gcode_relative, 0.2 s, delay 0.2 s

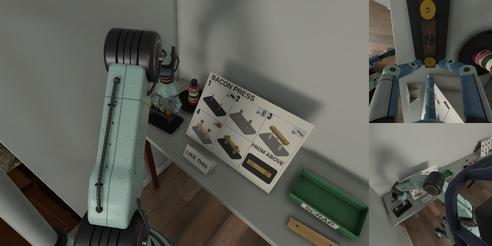R 528 174 114, 0 0 -100, 77 -64 0, 41, tips 0 -29 147, 25 14 146, -25 14 146. Base. Camera -71 -189 811, 59 29 -76, 43 -90 -1

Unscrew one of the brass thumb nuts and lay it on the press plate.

G91 G1 X0.0 Y2.3 Z-6.0 A0.0 B0.0 C0.0 S41.4
